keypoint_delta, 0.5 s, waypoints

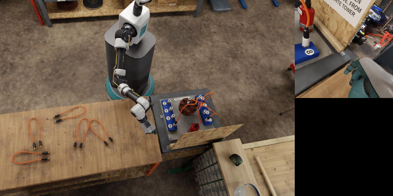R 170 1467 500, 15 98 11, 63 -1 -78, 47, tips 15 4 123, 15 89 124, 6 44 74, -10 41 66, -21 39 59. Base. Camera 2387, 9 89 45, 100 -10 0

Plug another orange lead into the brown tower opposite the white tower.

R498501494507500499496501502t500500500m500500500r500500499l500500500 B500500500
